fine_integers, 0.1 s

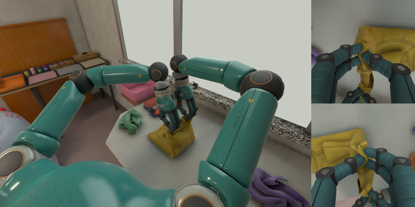R 521 -166 152, -15 -18 -97, -56 -80 24, 0, tips 0 -6 142, 12 9 145, -12 9 145. L 431 -109 152, -14 -20 -97, 55 80 -24, 0, tips 0 6 142, 12 -8 145, -12 -8 145. Base. Camera -32 -208 598, 79 26 -56, 27 -96 -8
52148,-16559,15173,27828,-8778,-1303,0,0,-565,14214,1151,896,14484,-1152,887,14497,43131,-10874,15235,-9116,-29022,3577,0,0,553,14177,1151,-787,14492,-1152,-831,14470,0,0,0

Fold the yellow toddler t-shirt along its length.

53426,-14484,14681,27528,-8693,-1387,0,0,1007,13375,1152,-410,13841,-1151,-613,13797,44447,-8892,14745,-9056,-28833,4120,0,0,-934,13355,1151,506,13818,-1152,613,13777,8,4,2
